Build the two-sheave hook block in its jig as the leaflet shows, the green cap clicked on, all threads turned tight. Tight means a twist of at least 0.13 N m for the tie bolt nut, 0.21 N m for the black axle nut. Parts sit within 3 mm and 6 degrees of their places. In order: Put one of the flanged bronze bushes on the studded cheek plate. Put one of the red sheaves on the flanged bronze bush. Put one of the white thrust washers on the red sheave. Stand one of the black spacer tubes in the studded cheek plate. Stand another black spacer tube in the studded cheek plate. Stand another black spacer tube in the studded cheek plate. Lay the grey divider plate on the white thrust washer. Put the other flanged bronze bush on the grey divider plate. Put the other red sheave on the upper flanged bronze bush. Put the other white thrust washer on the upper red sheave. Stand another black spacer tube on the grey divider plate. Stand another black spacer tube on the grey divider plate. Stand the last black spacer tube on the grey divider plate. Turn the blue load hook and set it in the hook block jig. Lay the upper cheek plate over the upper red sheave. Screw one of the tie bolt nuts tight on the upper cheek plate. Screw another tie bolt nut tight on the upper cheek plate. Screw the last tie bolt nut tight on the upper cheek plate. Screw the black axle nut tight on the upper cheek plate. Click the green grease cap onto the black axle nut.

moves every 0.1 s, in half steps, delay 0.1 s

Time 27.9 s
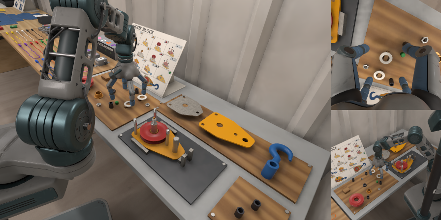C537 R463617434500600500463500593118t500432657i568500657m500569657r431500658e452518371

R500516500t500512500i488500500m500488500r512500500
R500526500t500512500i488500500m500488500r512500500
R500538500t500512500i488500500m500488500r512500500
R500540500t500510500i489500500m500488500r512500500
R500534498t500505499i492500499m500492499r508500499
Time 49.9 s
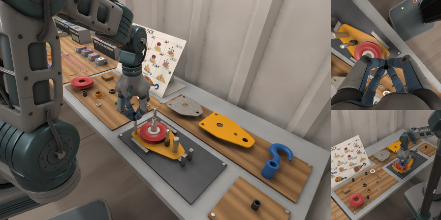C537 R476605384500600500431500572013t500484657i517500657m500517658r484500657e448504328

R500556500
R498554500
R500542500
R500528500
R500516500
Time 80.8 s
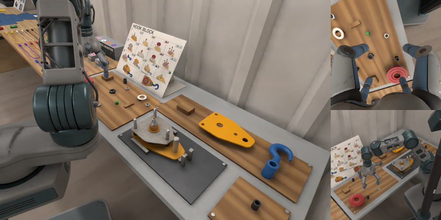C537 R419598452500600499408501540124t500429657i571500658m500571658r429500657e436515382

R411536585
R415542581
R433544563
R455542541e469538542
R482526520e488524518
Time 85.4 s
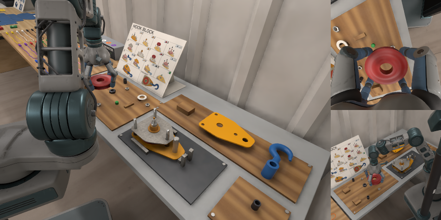C537 R434604439499600501408499540102t500441657i560500658m500562658r439500657e441513371

R581482425
R583484425
R583484423
R581486423
R581488425
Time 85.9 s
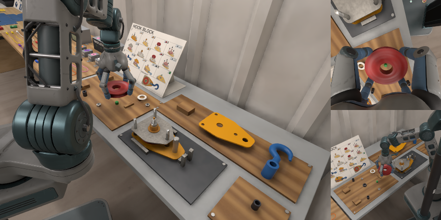C537 R456601419500600500408500540102t500441657i560500658m500562658r439500657e448508352

R581490425
R583490423
R583492423
R581496425
R577500427
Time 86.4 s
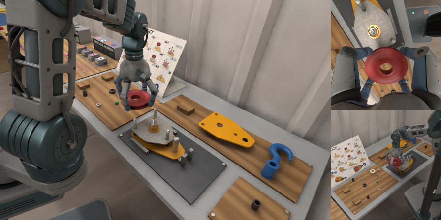C537 R478600398500600500408500540102t500441657i560500658m500562658r439500657e451505338

R565504437
R549508453
R528508474
R512502490
hold
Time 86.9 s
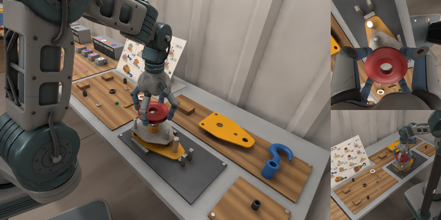C537 R493602384500600500408500540102t500441657i560500658m500562658r439500657e454506332

hold
hold
hold
R498498500
R498504500e500510496
R498510498e502512498
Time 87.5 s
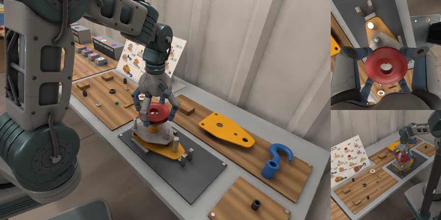C537 R494603384500600500408500540102t500441657i560500658m500562658r439500657e454506332

R498514498e504506504
R500524500
R500534502
R500538498
R498538500
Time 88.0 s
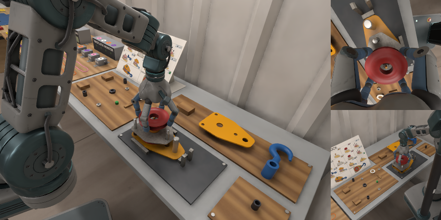C537 R494610384500600500408500540102t500441657i560500658m500562658r439500657e456508334

R500530500
R498518500
R498510500
R500504500
R500500500
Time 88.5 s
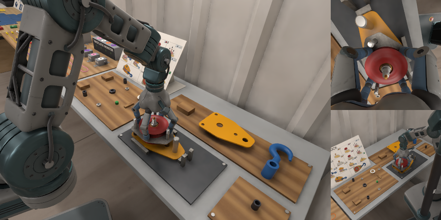C537 R493618384500600500408500540102t500441657i560500658m500562658r439500657e458510337

Rm499465494r536501493
Rm499465494r536501493
Rm499465494r536501493
R500502500t500517498i474500496m499473497r527500496
R500500500t500506500i491500500m500491500r509500500
Rt500499500i501500500m500501500r499500500
Rt500497500i503500500m500503500r497500500
R498498500t500495500i505500500m500505500r495500500
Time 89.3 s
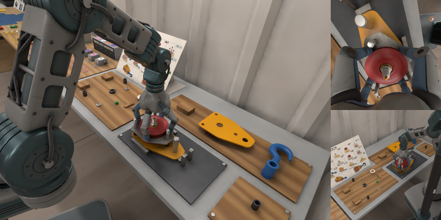C537 R494618384500600500408500540105t500440657i561500658m500564658r438500658e459510337

Rt500490500i509500500m500509500r491500500
R500492498t500492500i507500500m500506500r494500500
R500468500t500496500i504500500m500501500r497500500
R498440506
R492422528
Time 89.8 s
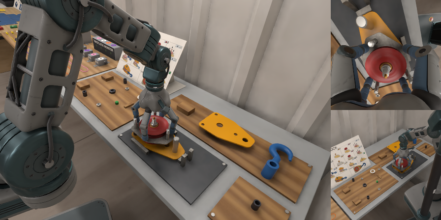C537 R493615384500600500408500540122t500430657i570500658m500571658r430500658e458509336

R485424556
R479444592
R470470616
R466496628
R466514630
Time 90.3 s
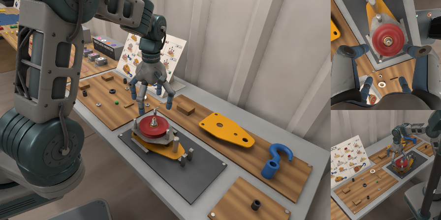C537 R489599401500600500408500540120t500430657i570500658m500570658r430500658e456508343

R468528628
R468536626e509546606
R468546622
R468552614
R477554590
